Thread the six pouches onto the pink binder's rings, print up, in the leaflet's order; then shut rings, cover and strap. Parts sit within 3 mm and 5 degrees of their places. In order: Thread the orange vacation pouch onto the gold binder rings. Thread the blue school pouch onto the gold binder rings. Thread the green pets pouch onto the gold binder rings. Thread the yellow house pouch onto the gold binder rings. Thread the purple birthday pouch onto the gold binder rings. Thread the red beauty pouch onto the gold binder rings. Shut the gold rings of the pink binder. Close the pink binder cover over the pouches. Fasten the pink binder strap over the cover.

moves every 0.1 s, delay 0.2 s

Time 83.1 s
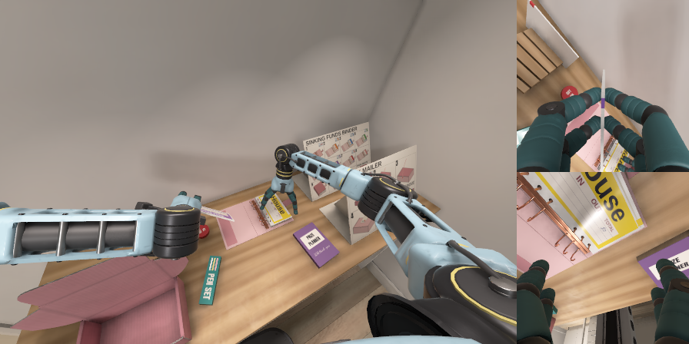C543 R519644351490593466598503479112t519434631i519566631m481566631r481434631e574583312 L451602323467563570535439571000t518507630i519493631m481493630r481507630e398546267

R488501472486520498500 L514496498505506505500
R486498474486520498500 Le507497504
R482492479486520497500
R478485484486520497500
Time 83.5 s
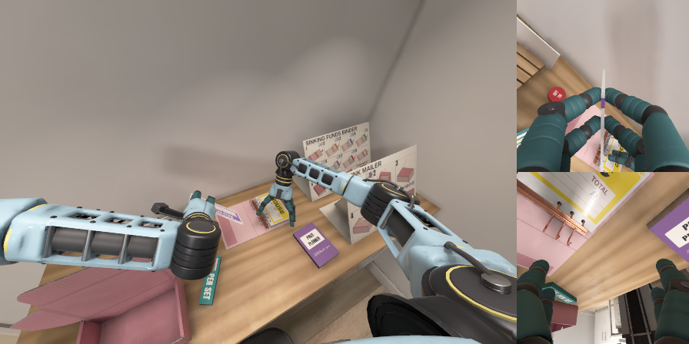C543 R515645342482587454590496457112t519434631i519566631m481566631r481434631e575586310 L457600323469555577546438563000t518507630i519493631m481493630r481507630e403545271

R474477491486520496500
R470471496486519495500
R466464501486519495500
R463460504486519494500
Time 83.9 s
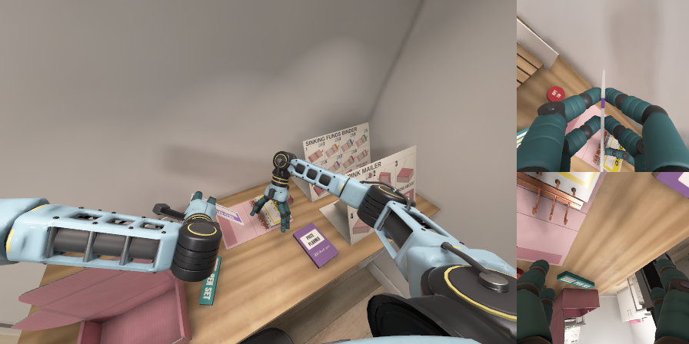C543 R507639338474580446578484439112t519434631i519566631m481566631r481434631e572587311 L457601323469555577546438563000t518507630i519493631m481493630r481507630e403545271

R462458505486519494500
R461458506486518494500
R461457506486518494500
R461457506487519494500
